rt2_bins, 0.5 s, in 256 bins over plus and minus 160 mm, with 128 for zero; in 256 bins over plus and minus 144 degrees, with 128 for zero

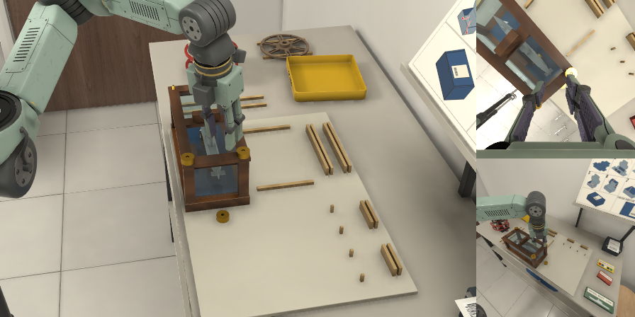R 624 35 185, 10 10 -99, 72 -70 0, 38. Base. Camera 458 -913 891, 16 76 -62, 98 -20 0

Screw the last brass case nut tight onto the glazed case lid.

0 121 91 96 129 127 158 174 128 128 128
